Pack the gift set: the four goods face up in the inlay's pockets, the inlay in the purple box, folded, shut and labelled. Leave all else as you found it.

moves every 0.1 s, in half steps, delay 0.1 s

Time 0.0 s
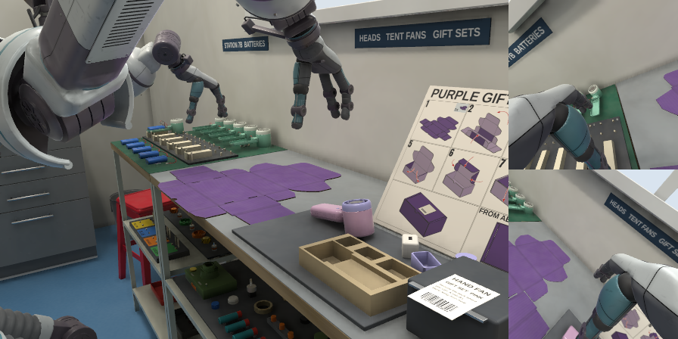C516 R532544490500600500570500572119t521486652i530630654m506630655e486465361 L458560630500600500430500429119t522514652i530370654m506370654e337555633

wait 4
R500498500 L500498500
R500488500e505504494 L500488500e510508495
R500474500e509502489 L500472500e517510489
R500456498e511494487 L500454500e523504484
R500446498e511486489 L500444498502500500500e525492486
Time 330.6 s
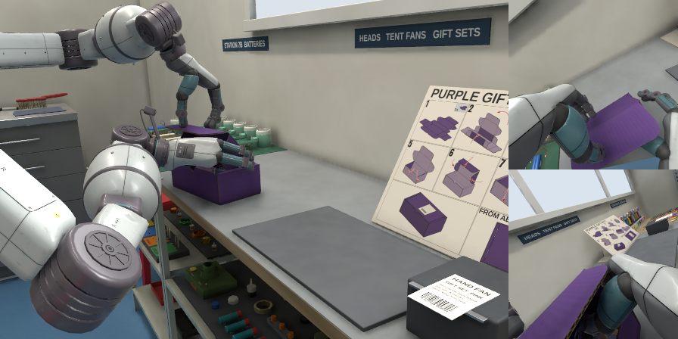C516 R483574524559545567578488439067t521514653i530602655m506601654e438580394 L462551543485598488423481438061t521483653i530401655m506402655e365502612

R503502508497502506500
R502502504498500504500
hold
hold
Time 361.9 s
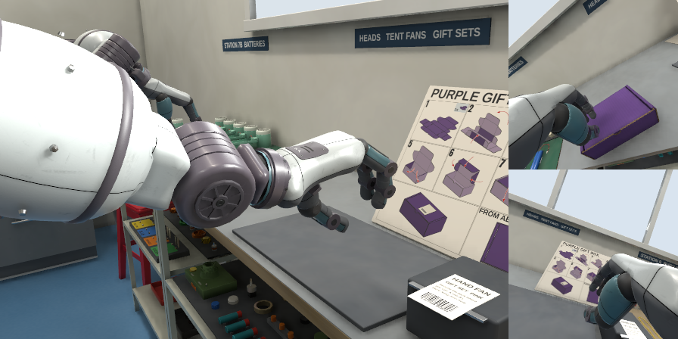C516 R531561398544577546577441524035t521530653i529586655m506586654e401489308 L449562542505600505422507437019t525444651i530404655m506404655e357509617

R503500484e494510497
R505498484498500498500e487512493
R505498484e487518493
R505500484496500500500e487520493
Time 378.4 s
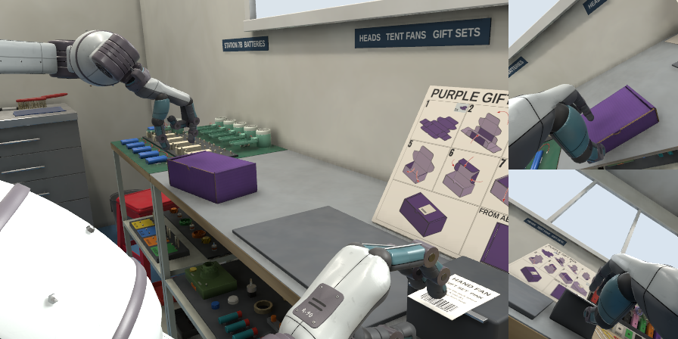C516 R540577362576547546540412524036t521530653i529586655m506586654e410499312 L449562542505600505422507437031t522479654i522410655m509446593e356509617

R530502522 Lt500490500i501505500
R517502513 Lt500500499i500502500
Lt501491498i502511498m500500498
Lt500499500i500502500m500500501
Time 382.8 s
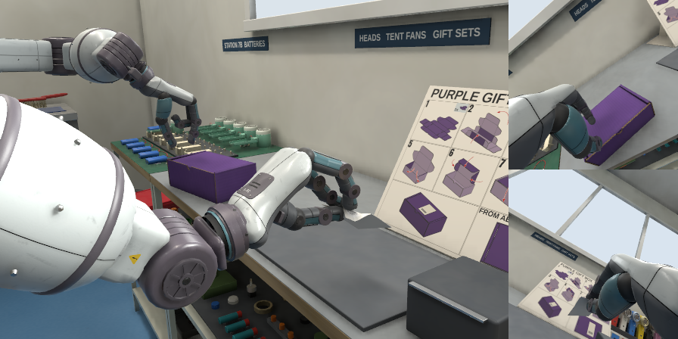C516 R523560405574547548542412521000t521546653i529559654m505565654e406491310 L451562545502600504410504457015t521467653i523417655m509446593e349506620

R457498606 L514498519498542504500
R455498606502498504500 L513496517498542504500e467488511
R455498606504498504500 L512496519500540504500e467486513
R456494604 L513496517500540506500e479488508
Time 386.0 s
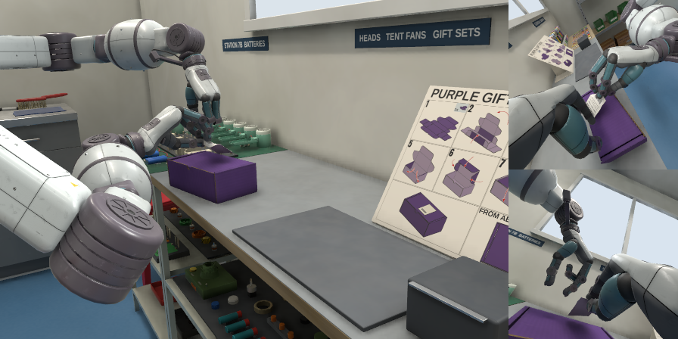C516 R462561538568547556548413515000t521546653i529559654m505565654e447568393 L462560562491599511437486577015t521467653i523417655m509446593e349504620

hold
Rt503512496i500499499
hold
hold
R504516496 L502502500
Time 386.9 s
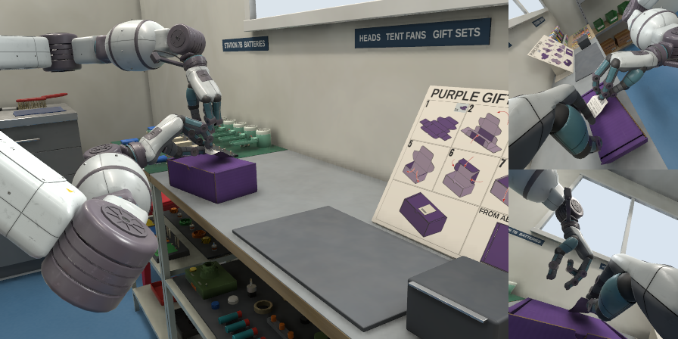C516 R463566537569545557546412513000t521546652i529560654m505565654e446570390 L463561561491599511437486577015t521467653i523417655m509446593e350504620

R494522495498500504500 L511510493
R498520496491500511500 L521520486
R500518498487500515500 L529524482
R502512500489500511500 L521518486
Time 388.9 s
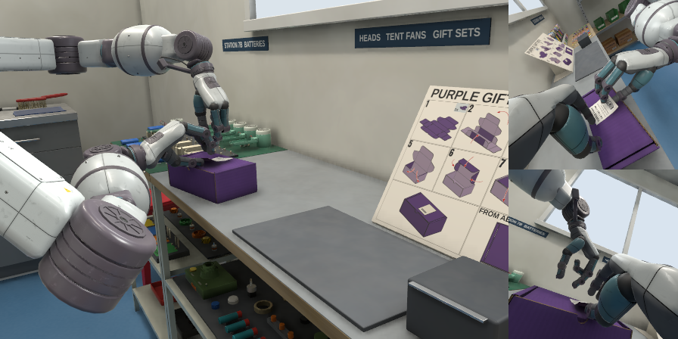C516 R463571536565553554553417518018t521536652i530575654m506575654e445569389 L468565558491599511437486577015t521467653i523417655m509446593e355506618

Rt500496501
hold
Rt500497501
Rt500498501
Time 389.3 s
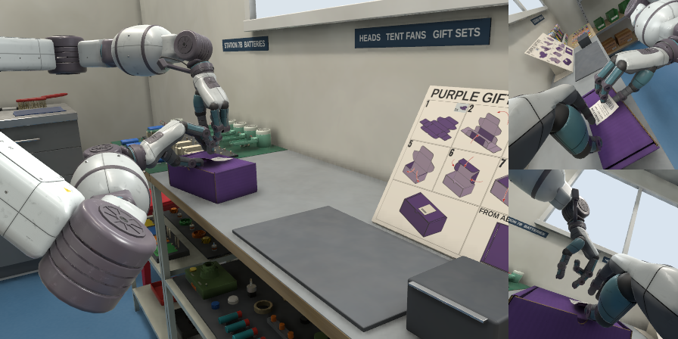C516 R463570536565553554553417518020t522535653i530575655m506575654e445569389 L468565558491599511437486577015t521467653i523417655m509446593e355506618

hold
Rt500498501
hold
L507506489
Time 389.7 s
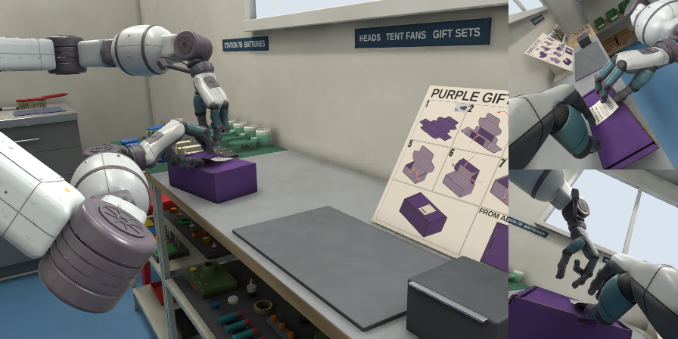C516 R463571536565553554553417518019t522536653i530575655m506575654e445569389 L468565558491599511437486577015t521467653i523417655m509446593e355506618

Rt499498501 L517518468
L522526456
L519528462
L512522479e517504491
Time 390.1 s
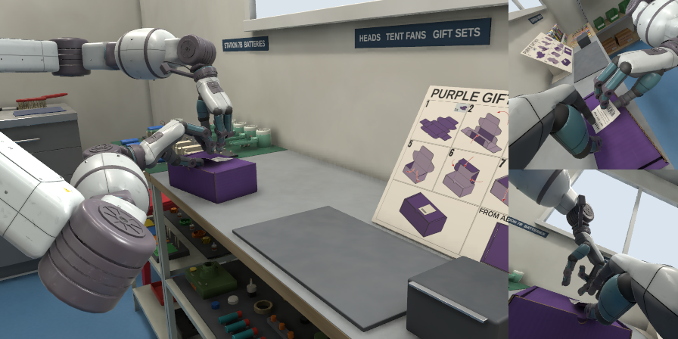C516 R463571536565553554553417518018t522537654i530575655m506575654e445569389 L471568552491599511437486577015t521467653i523417655m509446593e359508616

L505520492
L502518498
L500522500
L500518502
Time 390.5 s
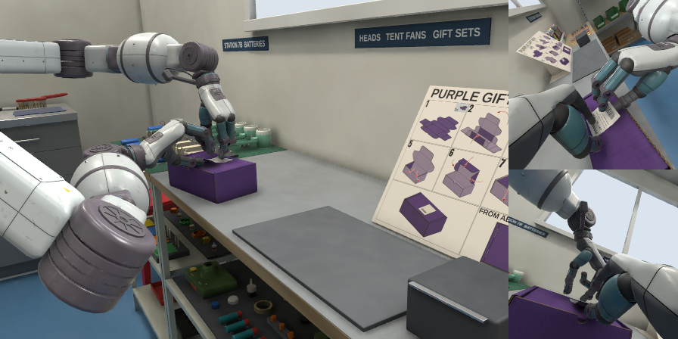C516 R463571536565553554553417518018t521537654i530575655m506575654e445569389 L472572550491599511437486577015t521467653i523418654m509446593e361509614

hold
R502502502 Li499497501
hold
Li499496501
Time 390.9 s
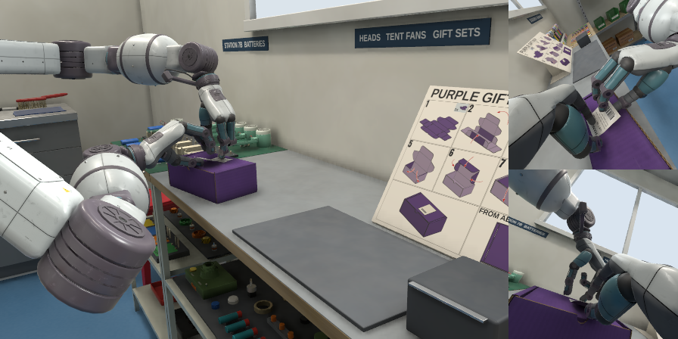C516 R462571535565553554553417518018t521536654i530575655m506575654e445569389 L472572549492599510437487577015t521467653i523419654m509446593e361510614

Rt500498500
Li499495501
hold
Li499494502
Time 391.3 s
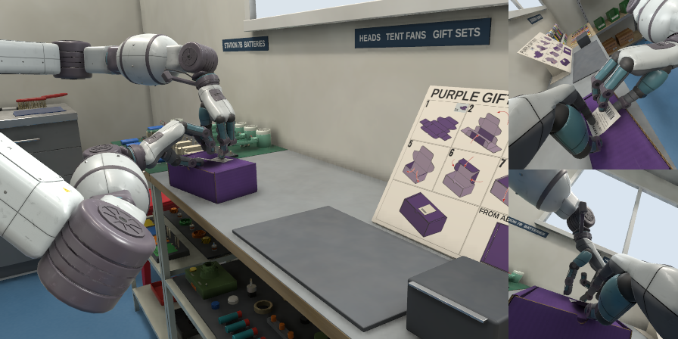C516 R463571536565553554553417518019t521536653i530575655m506575654e445569389 L472572550492599510437487577015t521467653i523419654m509446593e360510614

Rt500498500
Li499494502
Li499493501
R494502495502500498500 L500516502
R485502487t500499500 Li499492501
R476502482502500498500
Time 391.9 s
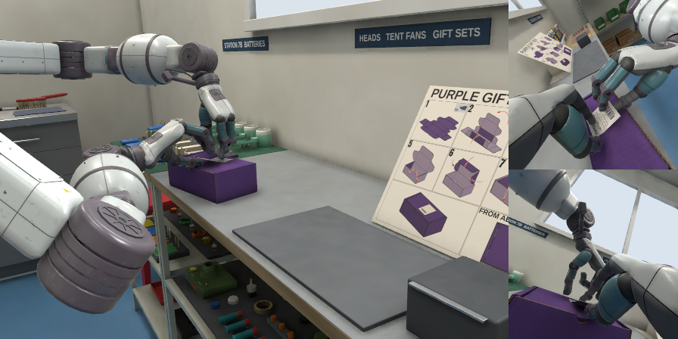C516 R462571535566552554552416518017t522538653i530575655m506575654e445570389 L472572549492599510437487577014t521467653i524419654m509446593e360510614

R474498476504500498500 Li498491502
R483496467504500496500
R501496460505500494500t498496500 Li497491501
R522494452507500491500e501474444 Li498492501
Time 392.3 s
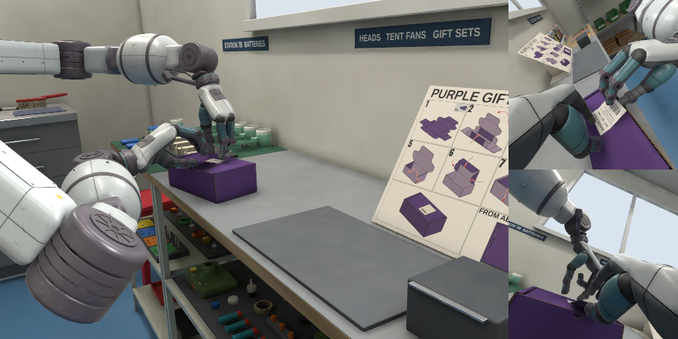C516 R459570529568549555549414515018t522537653i530575655m506575654e443570383 L472572549492599510437488577016t521467653i523417655m509446593e360510614

R540492447507500491500t498497500
R558490445505500494500t500501500
R568492448504498496500t501503500
R584490451t501504500
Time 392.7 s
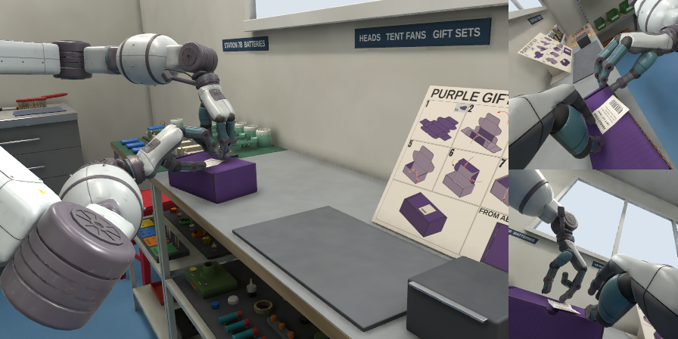C516 R467568520570543557545412512020t521535653i530575655m506575654e443565374 L472572549492599510437488577016t521467653i523416655m509446593e360510614

R596488452500500500500t500504500e509440441
R607488455498502504500t500504500
R611488455496502504500
R609486457494500504500
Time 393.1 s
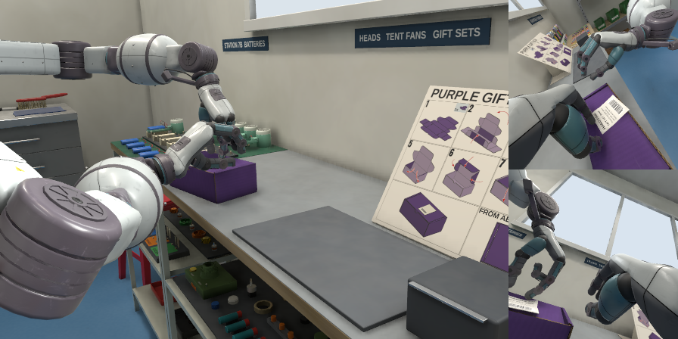C516 R486566510569544557546412512015t521540653i530575655m506575654e444554362 L472572549492599510437488577016t521467653i523416655m509446593e360510614

R605488457494500504500
R572490470498500504500
R531498487
hold
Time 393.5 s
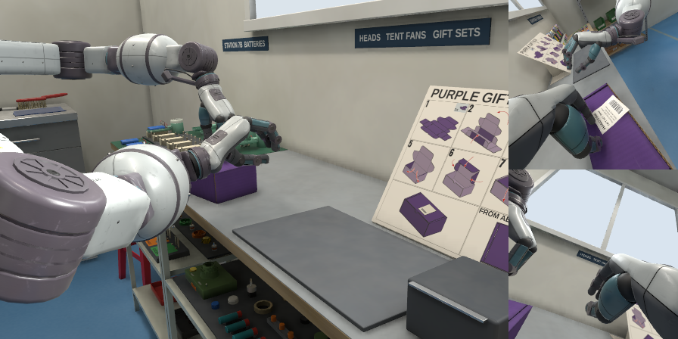C516 R503564502568547556548413514014t521541653i530575655m506575654e444544354 L472572549492599510437487577016t521467653i523417655m509446593e360510614

hold
hold
hold
R502504502
R504506504
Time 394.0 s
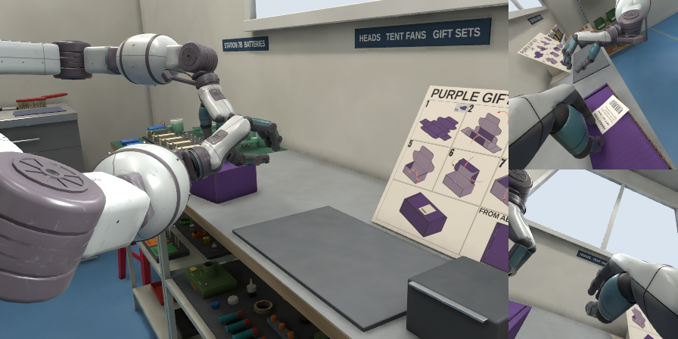C516 R503563502568547556548413514014t521541653i530575655m506575654e444544354 L472572549492599510437487577016t521467653i523417655m509446593e360510614

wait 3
Li498493501
hold
hold
L500502502
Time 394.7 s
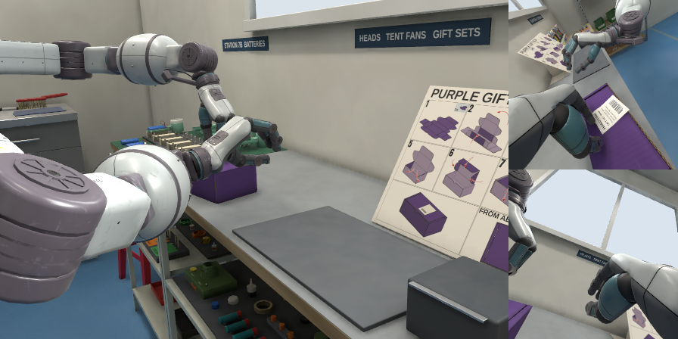C516 R503564503568547556548413514014t521541653i530575655m506575654e444545354 L472572549492599510437487577016t521467653i523417655m509446593e360510614

L496490500
L487486489e498486502
L478488480i500502499e494482504
L480492482i501506499e492490505
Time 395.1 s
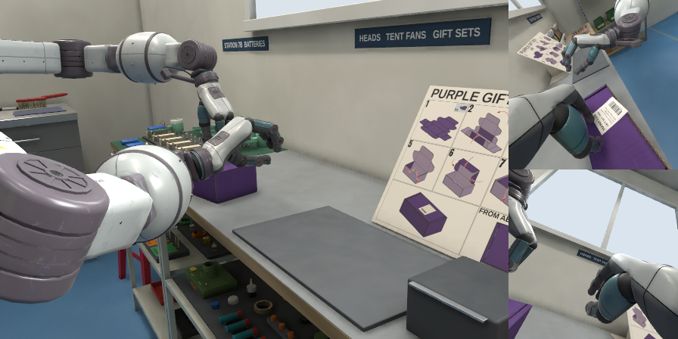C516 R504564503568547556548413514014t521541653i530575655m506575654e444545354 L470570548491599511437486577019t521467653i522411656m509446593e360508615

hold
hold
Li500502500
hold
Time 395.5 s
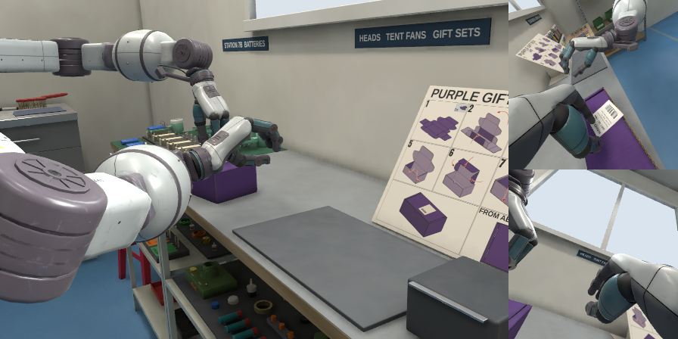C516 R503564503568547556548413514014t521541653i530575655m506575654e444545354 L468570547491599511437486577016t521467653i523416655m509446593e359508615

hold
hold
hold
hold
L488496497500486498500
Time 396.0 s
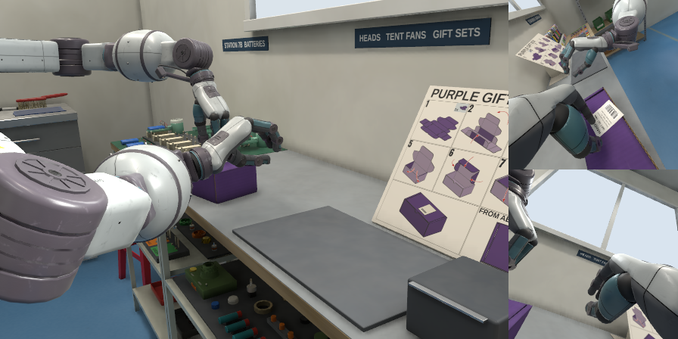C516 R503564503568547556548413514014t521541653i530575655m506575654e444545354 L468570547491599511437486577016t521467653i523417655m509446593e359508615

L475488494500470494500
L467482493497462492500
L465482495497462492500
L467484495497462492500e455484520
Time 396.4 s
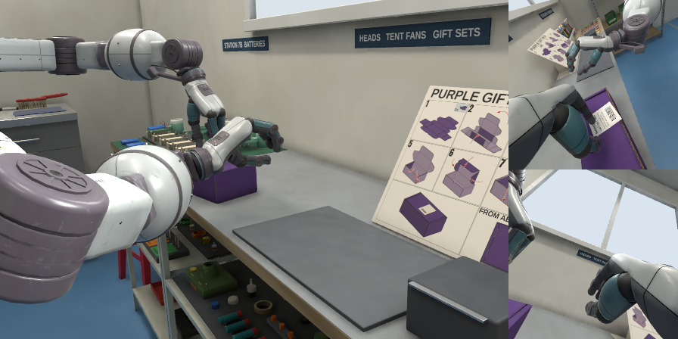C516 R503564503568547556548413514014t521541653i530575655m506575654e444545354 L465568546492599509425488566016t521467653i523417655m509446593e354506618

L471486492499462492500e461480517
L473486490500462494500
L473492488500462494500
L479496488499462492500
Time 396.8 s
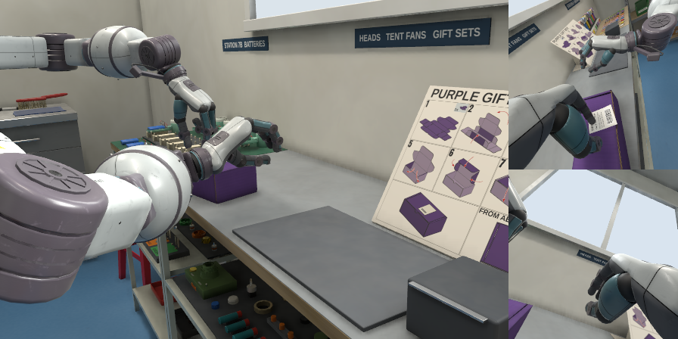C516 R503564503568547556548413514014t521541653i530575655m506575654e444545354 L458565544496600506409494541016t521467653i523417655m509446593e345503622

L485504483499462490500
L490506481499464490500
L492508479499464488500e508512495
L494510476501464488500
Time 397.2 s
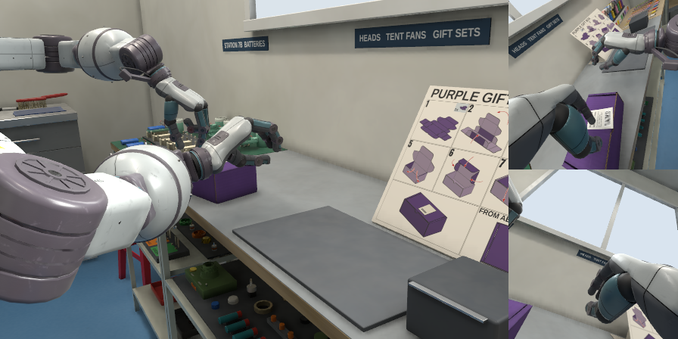C516 R503564503568547556548413514014t521541653i530575655m506575654e444545354 L455565541501600505401500516016t521467653i523417655m509446593e344506622

L494510476501462488500
L494510476501462490500
L492510479499462490500
R500500500 L492510479501464490500
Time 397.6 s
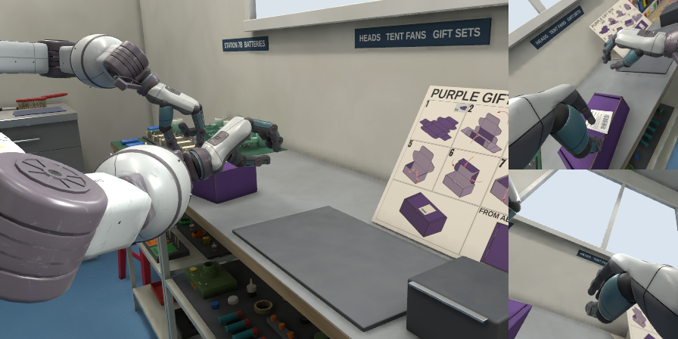C516 R503564503568547556548413514014t521541653i530575655m506575654e444545354 L454567537507600505400507493016t521467653i523417655m509446593e347509621

L492510479501466490500e539520481
L497504484501478492500
hold
L500502500
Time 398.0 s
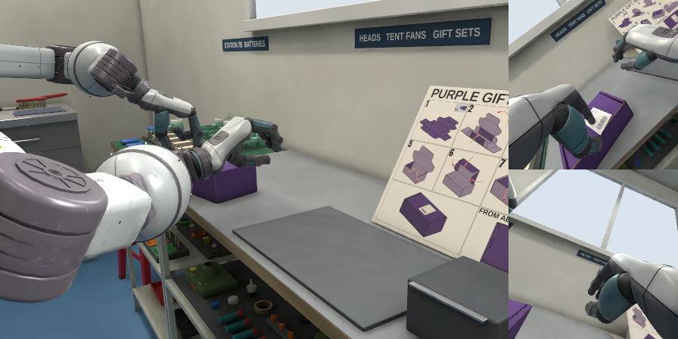C516 R503564503568547556548413514014t521541653i530575655m506575654e444545354 L453568533513599507405514471016t521467653i523417655m509446593e354513617

L498502500500500502500
hold
hold
L502500500t500501501i500498501m500500501
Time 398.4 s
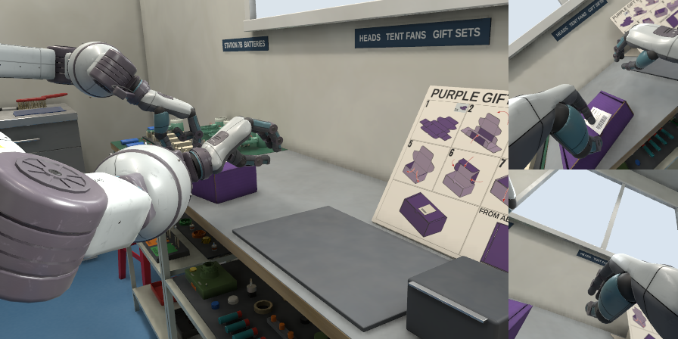C516 R503564503568547556548413514014t521541653i530575655m506575654e444545354 L453568533512599507405514471016t521467653i523417655m509446593e354513617

Lt500511502i500486502m499499513
Lt500527503i502472502m498488538
Lt500538500i505463499m497453556
Lt500535496i504468496m498428546
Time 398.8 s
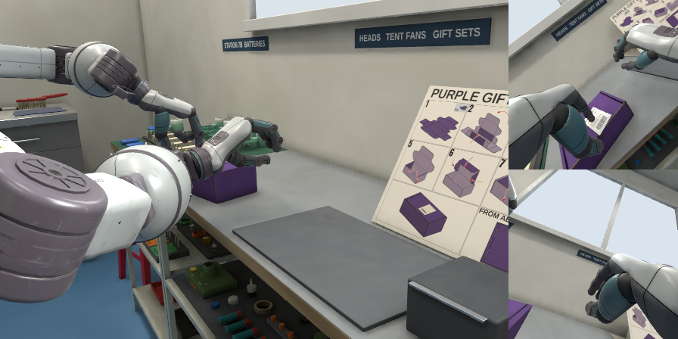C516 R503564503568547556548413514014t521541653i530575655m506575654e444545354 L453568533512599507405514471045t521484656i523396658m507442619e354513617

Lt500522496i506481496m499436523
Lt500510497m500465504
Lm500488499
Lm500497500
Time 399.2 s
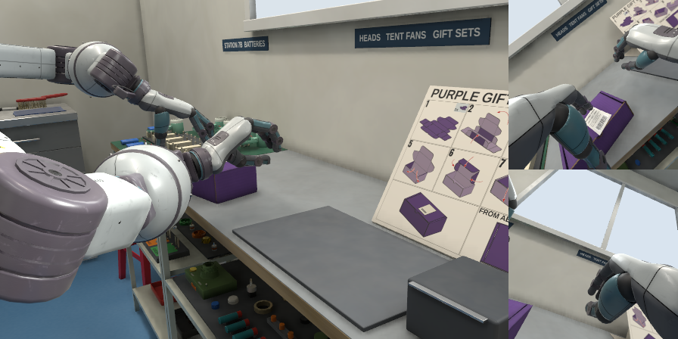C516 R503564503568547556548413514014t521541653i530575655m506575654e444545354 L453568533512599507405514471118t521512652i529375655m506373655e354513617

L500506498502494496500m500498500
L503518490505480490500
L507530483509468485500
L508534479511464483500e567540456
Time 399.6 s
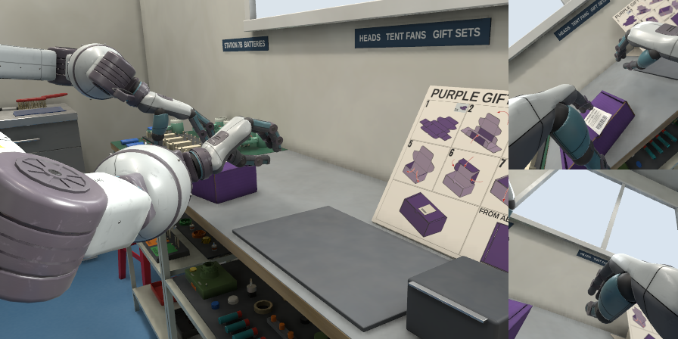C516 R503564503568547556548413514014t521541653i530575655m506575654e444545354 L453570533515599509407517466119t521514652i530375655m506370654e356516616

L508536479513462483500e570540452
L508534479512462481500
L507528483511470485500
L503516492505484492500
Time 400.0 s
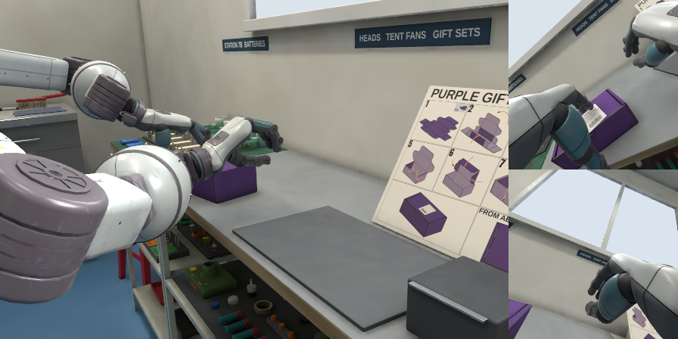C516 R503564503568547556548413514014t521541653i530575655m506575654e444545354 L455576529523595520422530446119t521514652i530375655m506370654e369524607

hold
hold
L500500500
hold
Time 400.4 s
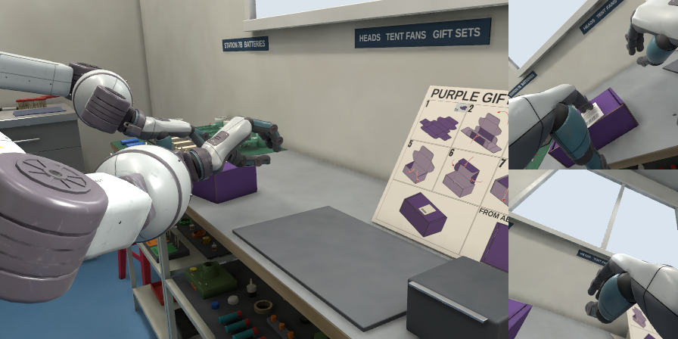C516 R503564503568547556548413514014t521541653i530575655m506575654e444545354 L456578528525594524427534441119t521514652i530374655m506370654e372527603

hold
hold
hold
hold
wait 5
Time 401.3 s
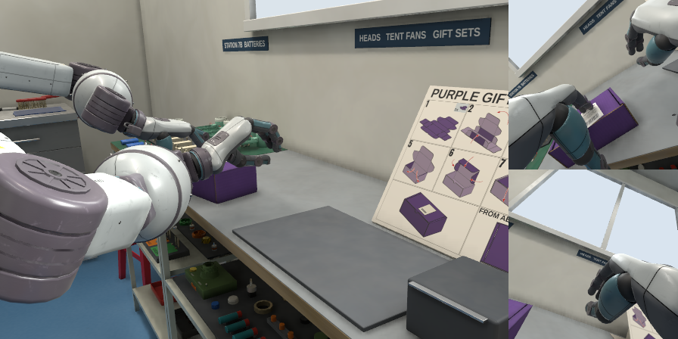C516 R503564503568547556548413514014t521541653i530575655m506575654e444545354 L456578528525594524427534441119t521514652i530374655m506370654e372527603

hold
hold
Li500496499
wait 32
L500504502
L502510502
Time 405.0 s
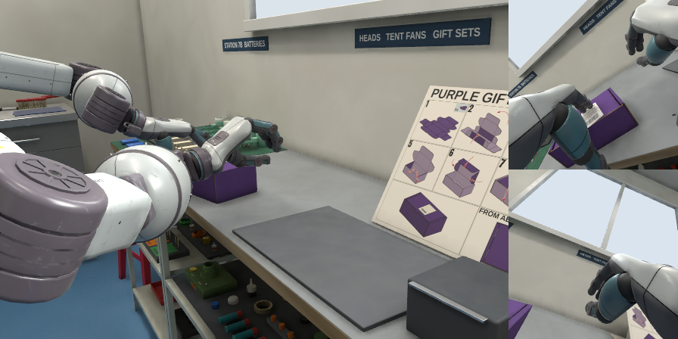C516 R503564503568547556548413514014t521541653i530575655m506575654e444545354 L456578528525594524427534441119t521514652i530370654m506370654e372527603

L502512504
L502510504
L502506502
hold
